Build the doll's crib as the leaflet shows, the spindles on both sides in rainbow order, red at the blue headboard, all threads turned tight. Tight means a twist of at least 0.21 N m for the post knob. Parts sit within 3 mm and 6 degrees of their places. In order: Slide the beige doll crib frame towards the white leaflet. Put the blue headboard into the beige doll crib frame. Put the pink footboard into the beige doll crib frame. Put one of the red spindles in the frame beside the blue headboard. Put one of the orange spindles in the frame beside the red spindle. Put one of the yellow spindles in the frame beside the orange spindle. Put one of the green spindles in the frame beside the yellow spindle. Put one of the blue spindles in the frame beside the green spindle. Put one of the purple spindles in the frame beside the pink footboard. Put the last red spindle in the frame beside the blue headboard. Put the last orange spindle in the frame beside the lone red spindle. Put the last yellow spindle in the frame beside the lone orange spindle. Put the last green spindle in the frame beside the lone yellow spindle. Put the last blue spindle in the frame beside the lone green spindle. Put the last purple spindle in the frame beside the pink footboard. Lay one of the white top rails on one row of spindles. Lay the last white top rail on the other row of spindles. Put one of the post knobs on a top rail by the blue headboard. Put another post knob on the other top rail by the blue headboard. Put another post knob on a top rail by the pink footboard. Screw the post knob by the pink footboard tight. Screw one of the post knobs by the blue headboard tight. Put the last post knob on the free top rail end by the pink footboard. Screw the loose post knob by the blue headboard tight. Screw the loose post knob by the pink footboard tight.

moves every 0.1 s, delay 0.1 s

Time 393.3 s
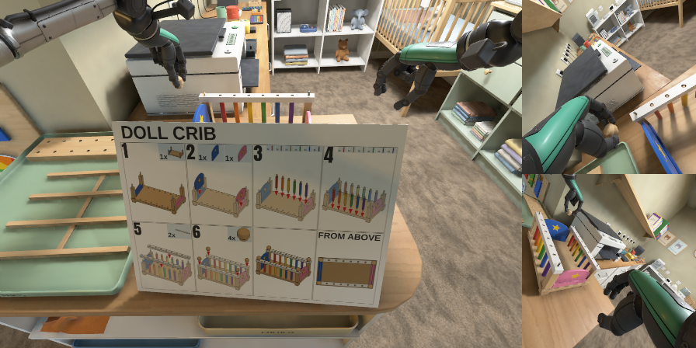C545 R566565369483596524445470578034t515522624i524571625m506571625r490540566l479539560e611532259 L451567403500600499499499400020t515471624i523438625m506434625r490457556l478459551e416526300 E511534

L531502513501499500500t500486496i499504499m500509496
L516507507t500485496i499505499
L505509503t500489497i500502499m500508497
L499507500
hold
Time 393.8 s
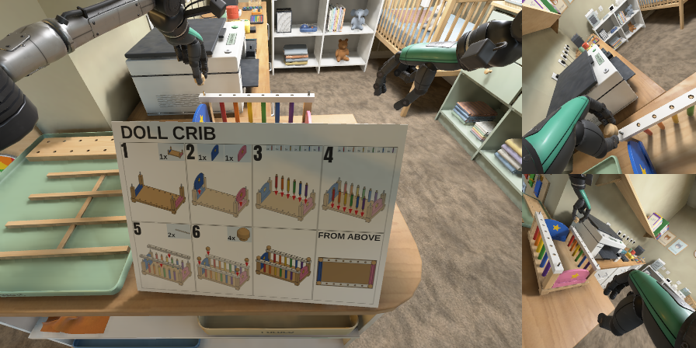C546 R566565369483596524445470578034t515522624i524571625m506571625r490540566l479539560e611532259 L458570406500600500500500400020t515471624i524437624m507434625r490457556l478459551e425527303 E511534

Li499503500
L500500500
hold
hold
hold
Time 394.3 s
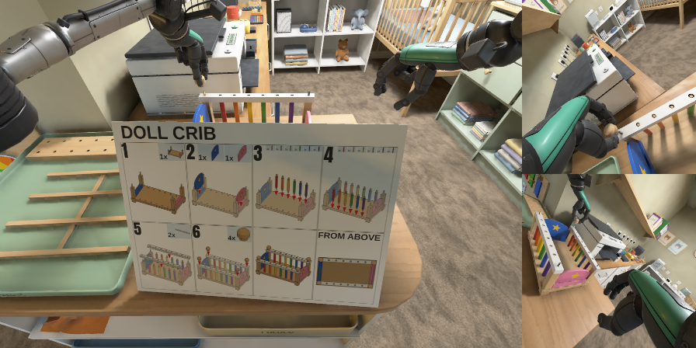C546 R566565369483596524445470578034t515522624i524571625m506571625r490540566l479539560e611532259 L458570406500600500500500400020t515471624i523437625m507434625r490457556l478459551e425527303 E511534

L501505501
L502510503
L502510502
L501505501
L499503500
L499503500
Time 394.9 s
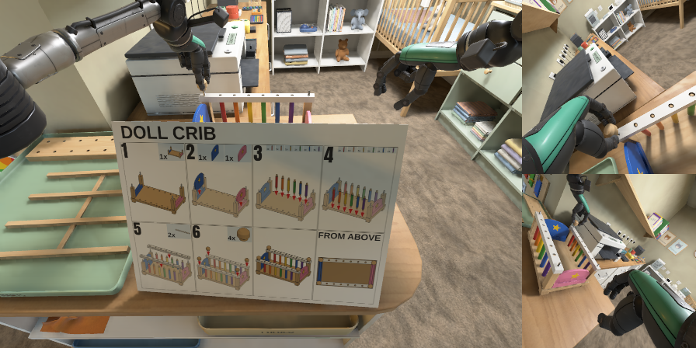C546 R566565369483596524445470578034t515522624i524571625m506571625r490540566l479539560e611532259 L458574407500600500500500400020t515471624i523437625m507434625r490457556l478459551e426529304 E511534

L500504500
L500504500
L500505499
L500507499t501487497m499509497
L500508500t501486496i499504498m499510496
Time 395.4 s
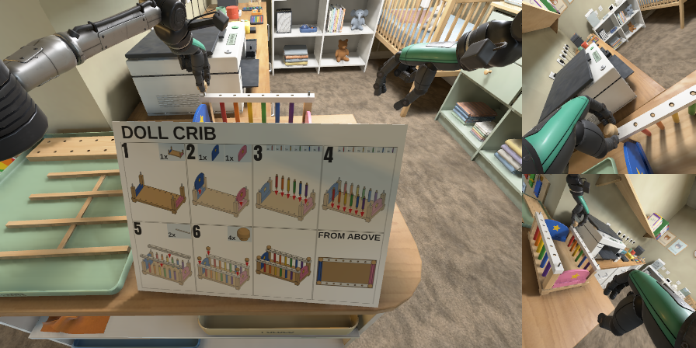C545 R566565369483595524445470578034t515522624i524571625m506571625r490540566l479539560e611532259 L458575407500600501500501400020t515471624i523437625m507434625r490457556l478459551e425530304 E511534

L500509500t501484495i499505498
Lm500511496
L500501500i500503499m500506498
Lt500496500i500503500m500501501
Lt499512505i501495502m501495504r500503510l501502509
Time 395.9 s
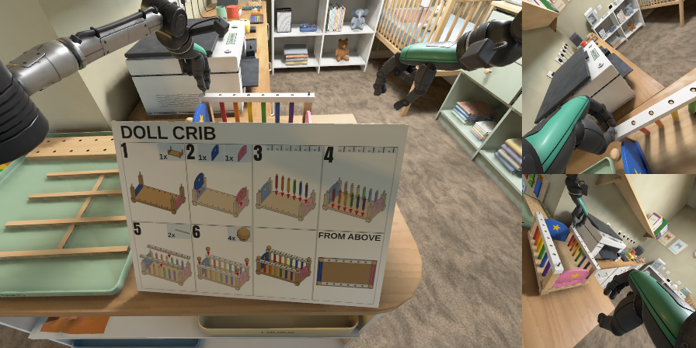C546 R566565369483596524445470578034t515522624i524571625m506571625r490540566l479539560e611532259 L458577407500600500500500400000t516455619i523443623m506444622r490457556l478459551e426531304 E511534

Lt499508504i501498502m501499503
Lt499504503i501500502m500501502
Lt500498501m500504500l500500502
Lt500496501i500505500m500505500
Lt500496500i500506500m500505500
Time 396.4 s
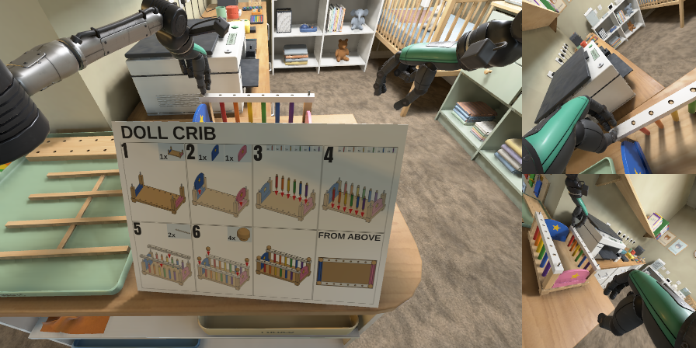C546 R566565369483596524445470578034t515522624i524571625m506571625r490540566l479539560e611532259 L458577407500600500500500400002t515461625i524443626m506445625r490460566l479461560e426531304 E511534

Lt500496500i500506500m500505500
Lt500495498i499502499m500501499
Lt501492497i499502498m500501498r500500498l500500498
Lr500500497
Lt501492498i500503499m499503499r500500497l500500497
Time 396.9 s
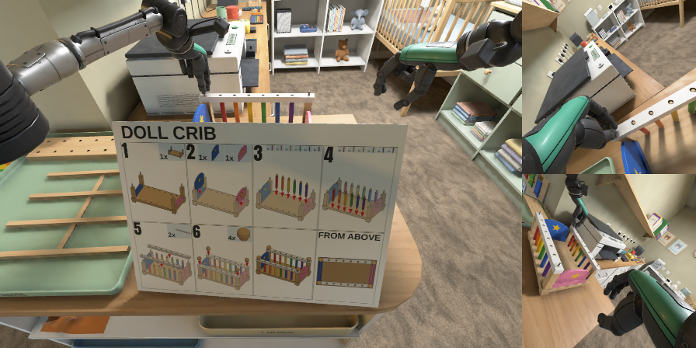C545 R566565369483595524445470578034t515522624i524571625m506571625r490540566l479539560e611532259 L458577407500600500500500400000t515457624i523447625m507448624r490460565l479461559e426531304 E511534

Lm499504499r500500497
Lt501492498i499504499l501499498
Lt501491496i499504498m500505498r500499498l501499498
Lt501490496i499505498r500499498l500499498
Lt501489496i499505498
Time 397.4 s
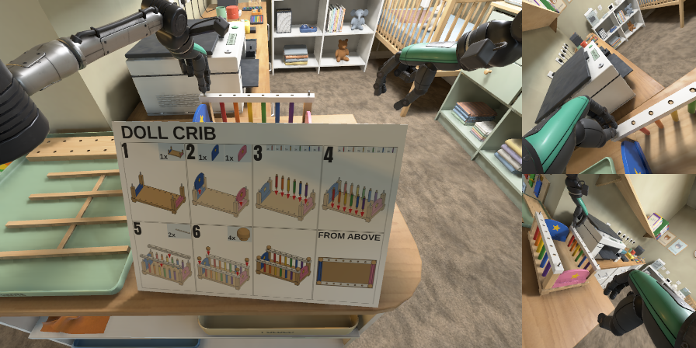C545 R566565369483595524445470578034t515522624i524571625m506571625r490540566l479539560e611532259 L458577407500600500500500400000t516455624i524448625m506449625r490459560l479459554e425531304 E511534

Lt501494498i499501500m500501499l500500499
Lt500508500i501491500m500490500r500500502l500500502
Lt499521501i501485501m500486500l500500503
Lt499524501i502483501m500482501r500501506l500501505
Li499487500m500486501l501502503
Lt500507500r500500502
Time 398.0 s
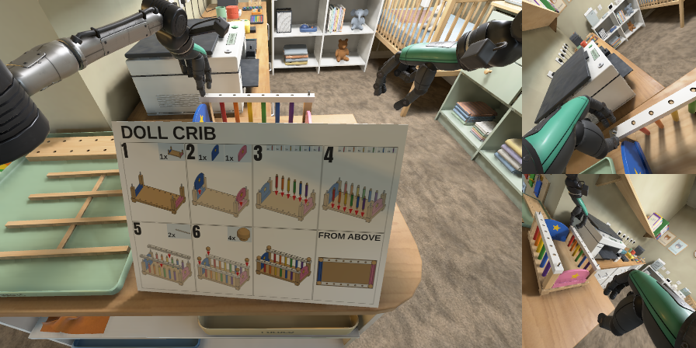C546 R566565369483596524445470578034t515522624i524571625m506571625r490540566l479539560e611532259 L458577407500600500500500400034t515478625i525429626m506429625r490460565l479461559e426531304 E511534

Lm500497500r500500501l500500501
hold
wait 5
L500499500
L500494500
L500487499
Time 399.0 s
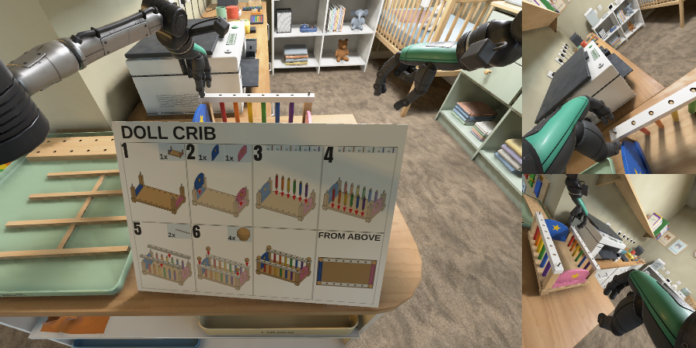C546 R566565369483596524445470578034t515522624i524571625m506571625r490540566l479539560e611532259 L458577407500600500500500400038t515480625i524427625m506426625r490460566l479461560e426530304 E511534

L499481499
L498479499
L486483495
L468488490
L451495486
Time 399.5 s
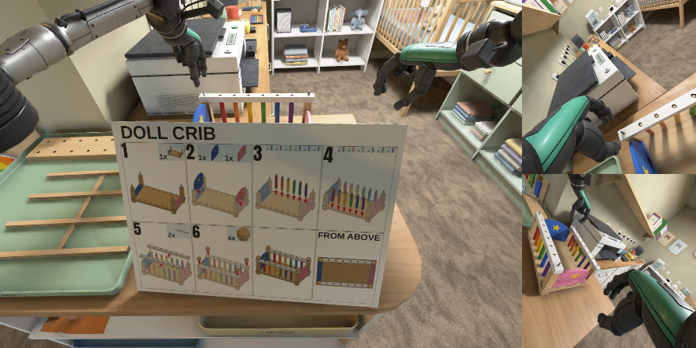C546 R566565369483595524445470578034t515522624i524571625m506571625r490540566l479539560e610532259 L452568405500600501500501400038t515480625i524427625m506426625r490460566l479461560e420528302 E511534

L445500484
L444503483e460502480
L444503483e463501477
L444503483e467502478
L444503483
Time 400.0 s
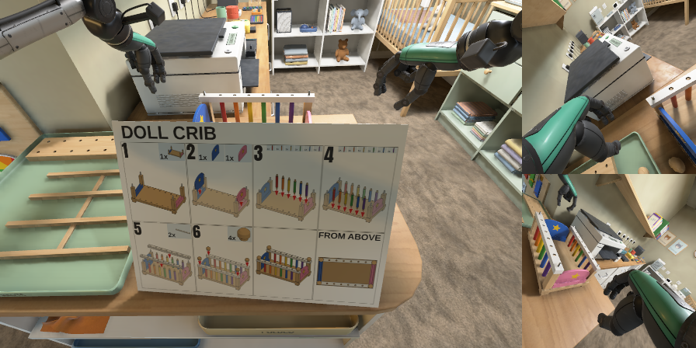C545 R566565369483595524445470578034t515522624i524571625m506571625r490540566l479539560e611532259 L425569397500600501500501400038t515480625i524427625m506426625r490460566l479461560e401529291 E511534

L444504483
L444503483
L445503483499499500500
L447503484
L454502486
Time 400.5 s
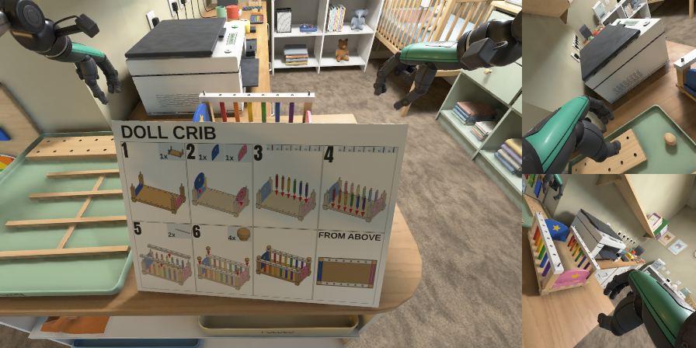C546 R566565369483595524445470578034t515522624i524571625m506571625r490540566l479539560e611532259 L397571389500600500501500400038t515480625i524427625m506426625r490460566l479461560e390531281 E511534

L462502488
L473501491
L482501494
L490500497
hold
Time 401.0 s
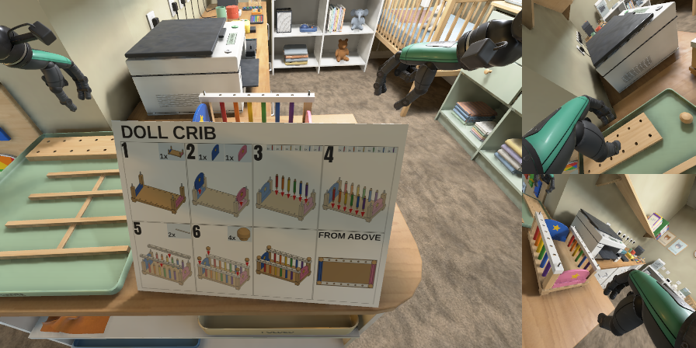C546 R566565369483596524445470578034t515522624i524571625m506571625r490540566l479539560e611532259 L384571385500600500500500400038t515480625i524427625m506426625r490460566l479461560e387532277 E511534

hold
hold
L511507499500503500500t500498500m500501500e499498499
L522516498500506500500i500502500m500502500
L534524497500509500500
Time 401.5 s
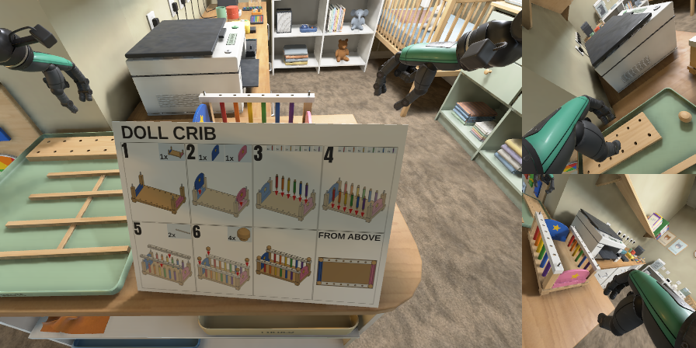C545 R566565369483595524445470578034t515522624i524571625m506571625r490540566l479539560e611533259 L390576385500600500495500400036t515478625i524428625m506428625r490460566l479461560e386533277 E511534

L541530497500510500500i500501500
L546532497500511500500
L546532497500512500500
L544530497500512500500
L541528497500511500500
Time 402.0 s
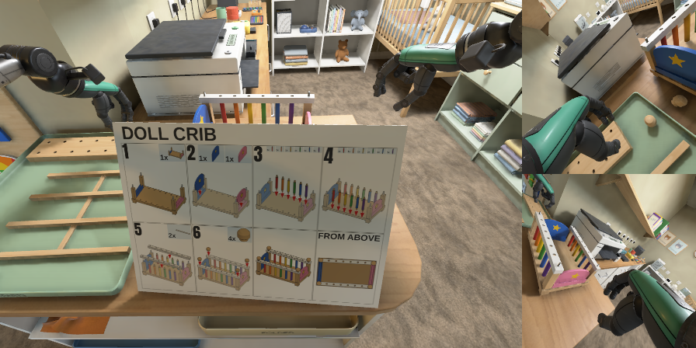C545 R566566369483596524445470578034t515522624i524571625m506571625r490540566l479539560e611533259 L410590383500600500478500403035t515478625i524428625m506428625r490460566l479461560e387537278 E511534

L534524497500509500500
L527520497500507500500e504502505
L519514498500505500500
L512508499500503499500
L506503500
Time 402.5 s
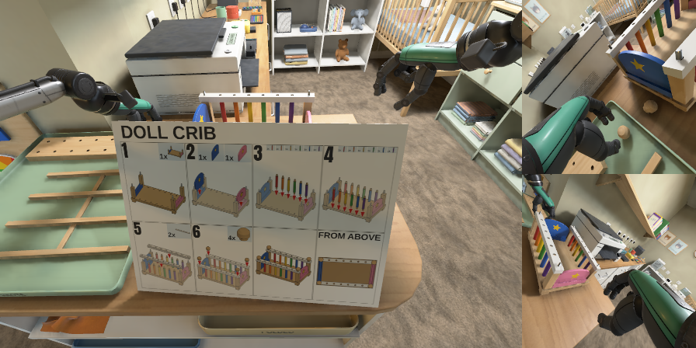C546 R566565369483596524445470578034t515522624i524571625m506571625r490540566l479539560e611532259 L423599382500600499466500406035t515478625i524428625m506428625r490460566l479461560e389538280 E511534

L502501499
hold
hold
hold
L500507499
L500515498
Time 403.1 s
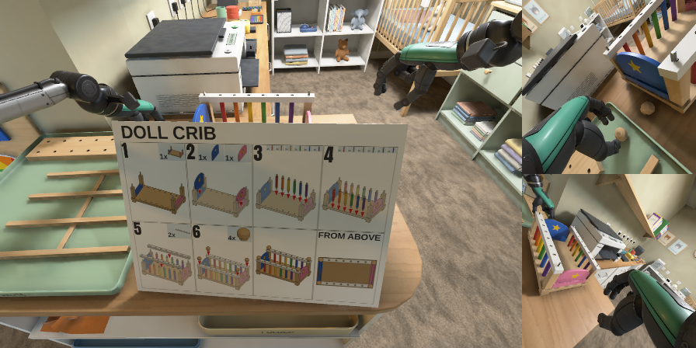C546 R566565369483595524445470578034t515522624i524571625m506571625r490540566l479539560e611532259 L423600382500600500466500406035t515478625i524428625m506428625r490460566l479461560e389539280 E511534

L500520498
L500519500
L500515500
L500510500
L500505500
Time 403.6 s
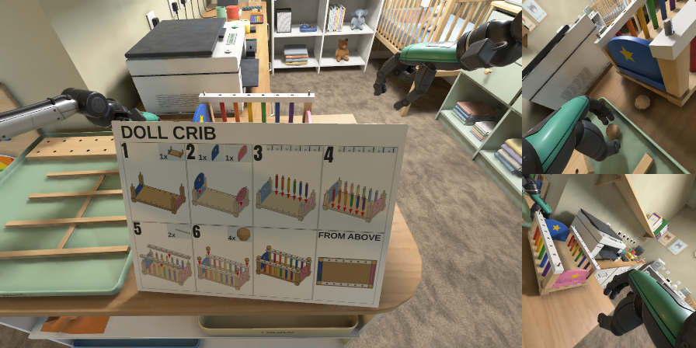C546 R566565369483596524445470578034t515522624i524571625m506571625r490540566l479539560e611532259 L423609381500600499466500406035t515478625i524428625m506428625r490460566l479461560e390541281 E511534

L500502500
hold
hold
L499501500
L498501501
L499501501
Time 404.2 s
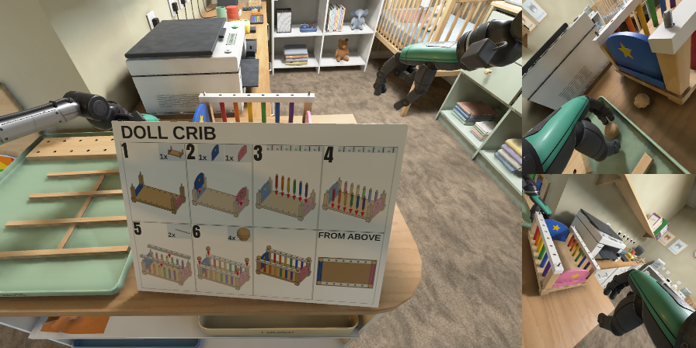C546 R566565369483596524445470578034t515522624i524571625m506571625r490540566l479539560e611532259 L423610382500600500466500406035t515478625i524428625m506428625r490460566l479461560e390542281 E511534

hold
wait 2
Lt500494500i500504500m500505500
hold
Lt500494500i500504500m500505500
Li500504500m500504500
